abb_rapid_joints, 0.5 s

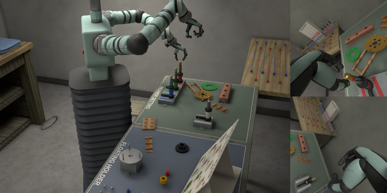R joints 83 90 -50 106 120 -100 70, 456 -334 1392, 0 0 -100, 100 0 0, 14, tips 14 21 91, 14 58 92, 5 36 62. L joints 72 48 -77 103 68 -78 95, 512 107 1097, 0 0 -100, -99 12 0, 28, tips 13 -19 105, 20 -59 105, 6 -60 105. Torso joints 427. Base. Camera -50 -1846 1952, 14 86 -49, 98 -18 -3
T_ROB_R: MoveAbsJ [82.9,89.6,-49.6,106.1,119.6,-100.0,69.8], vmax, fine, tool0;
T_ROB_R: g_MoveTo 14.0;
T_ROB_R: Set_thumb [14.3,20.7,90.8];
T_ROB_R: Set_index [14.3,58.1,92.0];
T_ROB_R: Set_middle [5.2,36.4,62.0];
T_ROB_L: MoveAbsJ [72.1,48.4,-77.1,103.4,68.1,-78.1,95.2], vmax, fine, tool0;
T_ROB_L: g_MoveTo 28.0;
T_ROB_L: Set_thumb [12.8,-18.9,104.9];
T_ROB_L: Set_index [20.1,-59.2,105.5];
T_ROB_L: Set_middle [5.5,-59.8,105.3];
Set_torso [427.1];
Set_base [0.0,0.0,0.0];

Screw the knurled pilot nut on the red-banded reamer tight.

T_ROB_R: MoveAbsJ [82.9,89.7,-49.6,106.2,119.6,-99.9,69.8], vmax, fine, tool0;
T_ROB_R: g_MoveTo 14.5;
T_ROB_R: Set_thumb [14.3,19.9,90.6];
T_ROB_R: Set_index [14.3,58.2,91.9];
T_ROB_R: Set_middle [5.2,36.4,62.1];
T_ROB_L: MoveAbsJ [72.7,47.0,-77.4,103.3,68.7,-82.1,101.2], vmax, fine, tool0;
T_ROB_L: g_MoveTo 27.9;
T_ROB_L: Set_thumb [13.5,-18.6,104.8];
T_ROB_L: Set_index [20.1,-59.1,105.5];
T_ROB_L: Set_middle [5.5,-59.8,105.2];
Set_base [0.1,0.0,0.0];
